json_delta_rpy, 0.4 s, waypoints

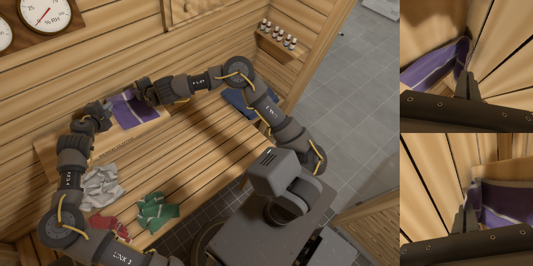R 767 -74 453, 84 -6 -53, -53 8 -85, 3. L 777 70 455, 56 -71 -43, 53 -8 84, 2. Base. Camera 110 244 1189, 36 -40 -85, -72 -70 2

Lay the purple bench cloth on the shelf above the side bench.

{"right": {"position": {"x": -51.1, "y": 7.6, "z": -41.0}, "rotation": {"roll": 0.4, "pitch": 4.6, "yaw": 0.1}, "grip": 0.01}, "left": {"position": {"x": -52.5, "y": 7.7, "z": -44.2}, "rotation": {"roll": 0.5, "pitch": 4.2, "yaw": 0.1}, "grip": 0.00}}
